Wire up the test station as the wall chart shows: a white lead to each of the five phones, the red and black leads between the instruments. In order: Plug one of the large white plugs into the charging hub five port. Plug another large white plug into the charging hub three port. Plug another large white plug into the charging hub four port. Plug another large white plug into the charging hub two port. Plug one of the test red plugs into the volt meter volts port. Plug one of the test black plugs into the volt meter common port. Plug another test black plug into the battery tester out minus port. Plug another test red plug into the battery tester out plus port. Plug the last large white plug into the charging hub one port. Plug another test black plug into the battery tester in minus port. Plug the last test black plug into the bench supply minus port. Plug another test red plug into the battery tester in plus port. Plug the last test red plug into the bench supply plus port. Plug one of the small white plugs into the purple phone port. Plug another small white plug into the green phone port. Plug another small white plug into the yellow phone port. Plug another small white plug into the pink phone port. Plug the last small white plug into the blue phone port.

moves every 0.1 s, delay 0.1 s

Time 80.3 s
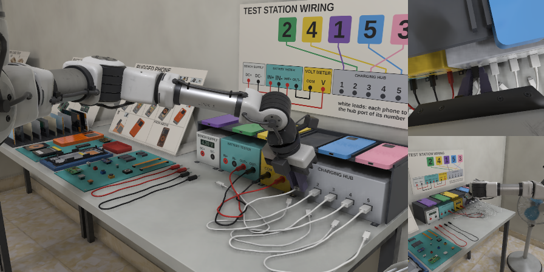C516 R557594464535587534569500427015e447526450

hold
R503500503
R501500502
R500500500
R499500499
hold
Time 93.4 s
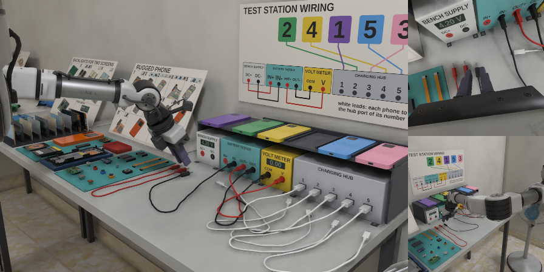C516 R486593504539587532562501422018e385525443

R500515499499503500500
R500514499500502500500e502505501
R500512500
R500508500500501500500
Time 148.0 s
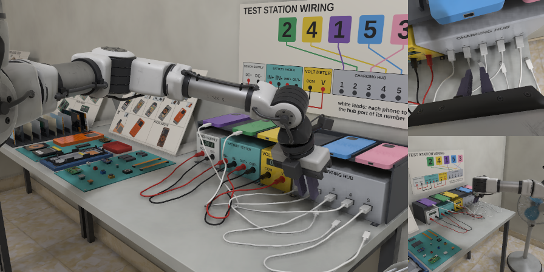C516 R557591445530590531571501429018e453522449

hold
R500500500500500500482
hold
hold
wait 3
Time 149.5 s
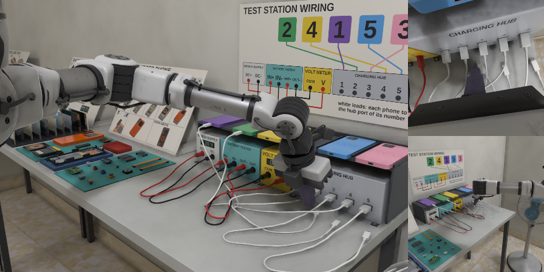C516 R559597446530591529570500429000e454526448

R500501500
hold
hold
R500500500500500500524
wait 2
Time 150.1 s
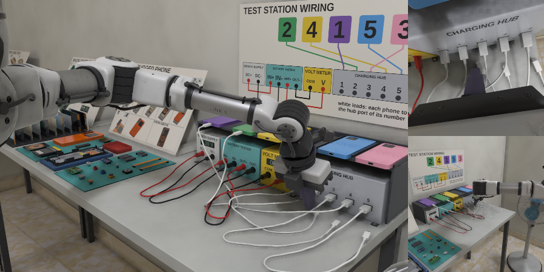C516 R559598446530591530570500429000e454526448

hold
hold
hold
R501500499
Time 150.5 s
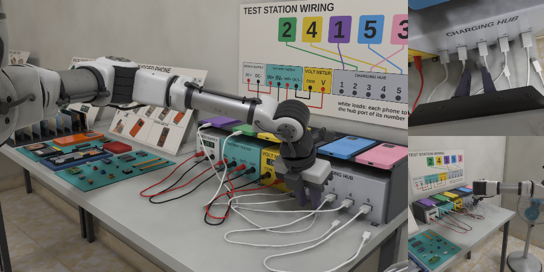C516 R559598446530591530570500428024e455526448

R503500498
R504500496
R506501495
R506503496
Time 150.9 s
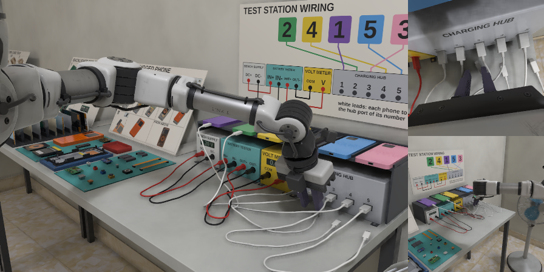C516 R560598444530591530570500429024e456527448

R504505498e506501498
R502507499e503500499
R501507500
R501505500
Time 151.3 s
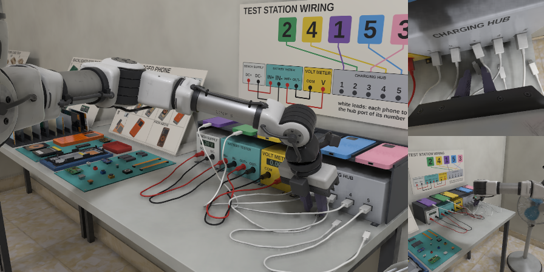C516 R562600444530591530570500429024e458527447

hold
hold
R501501500
R501498500
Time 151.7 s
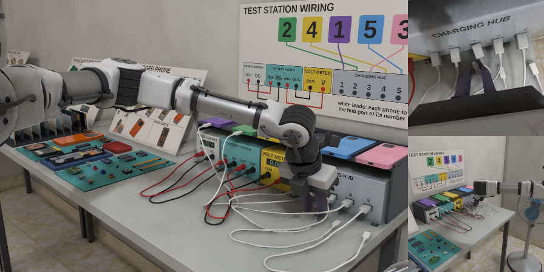C516 R562600444530591530570500429024e458527447

R503498500
R504500500
R504503501
R502505501
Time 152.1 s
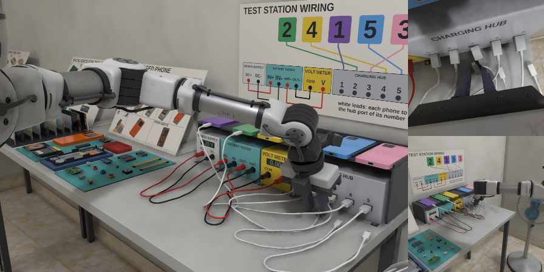C516 R563600444530591530570500428024e459527447

R501505501
hold
hold
R500502500
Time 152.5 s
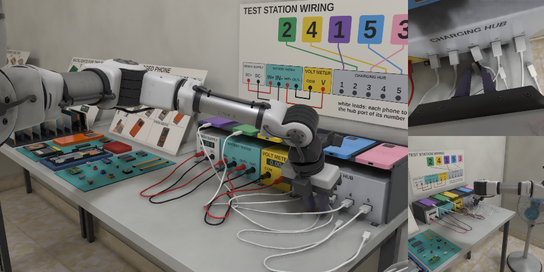C516 R563600444531591529570500428024e459528447

R500499500
R500497500
R500495500
R500496500
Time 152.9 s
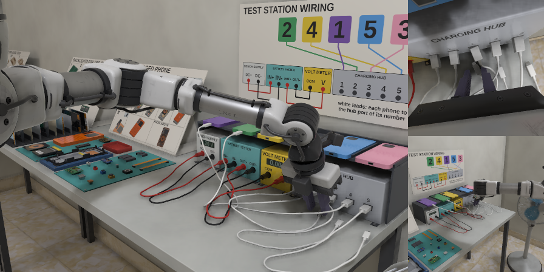C516 R563599444530591529570500428024e459527447

hold
hold
hold
hold
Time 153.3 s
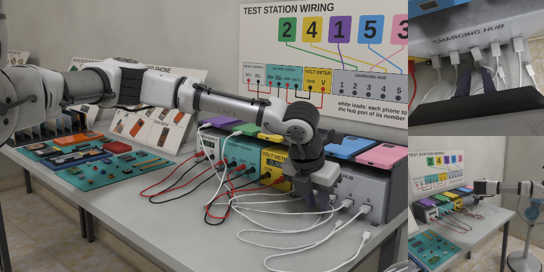C516 R563598444530591529570500428024e459527447

hold
hold
R498498501500500500489
R496495501
R495491501
